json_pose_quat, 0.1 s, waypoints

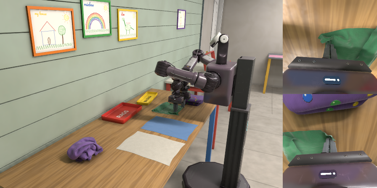R 346 -90 799, -1 0 -100, -100 0 1, 2. L 356 44 799, -1 -1 -100, 100 0 -1, 2. Base. Camera -280 1641 1486, 49 -82 -31, -86 -51 0
{"right": {"position": [0.346, -0.090, 0.799], "rotation": [0.002, 0.706, -0.709, -0.004], "gripper": 0.002}, "left": {"position": [0.356, 0.044, 0.799], "rotation": [0.003, -0.706, -0.708, 0.008], "gripper": 0.002}, "base": [0.000, 0.000, 0.000]}

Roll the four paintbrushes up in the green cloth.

{"right": {"position": [0.347, -0.090, 0.809], "rotation": [0.004, 0.705, -0.709, -0.001], "gripper": 0.000}, "left": {"position": [0.357, 0.045, 0.809], "rotation": [0.000, -0.709, -0.706, 0.002], "gripper": 0.004}}
